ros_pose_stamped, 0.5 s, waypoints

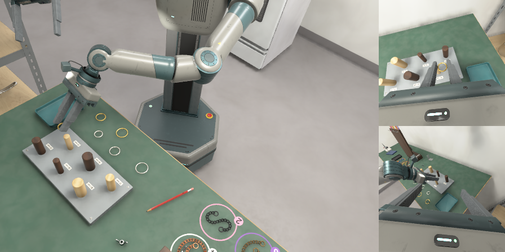R 490 -462 301, 77 25 -58, 8 -95 -30, 128. L 701 -341 124, 51 -43 -74, -64 -77 0, 31. Camera 1278 70 923, -64 0 -77, -13 99 11
right_pose: {position: {x: 0.4905, y: -0.4619, z: 0.3012}, orientation: {x: -0.890, y: 0.028, z: -0.429, w: 0.154}}
right_gripper: {position: 0.1280}
left_pose: {position: {x: 0.7015, y: -0.3405, z: 0.1241}, orientation: {x: 0.878, y: -0.320, z: 0.336, w: 0.122}}
left_gripper: {position: 0.0314}

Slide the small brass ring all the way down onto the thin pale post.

right_pose: {position: {x: 0.4907, y: -0.4616, z: 0.3012}, orientation: {x: -0.890, y: 0.027, z: -0.429, w: 0.154}}
left_pose: {position: {x: 0.7221, y: -0.3253, z: 0.1138}, orientation: {x: 0.877, y: -0.319, z: 0.336, w: 0.123}}
left_gripper: {position: 0.0000}
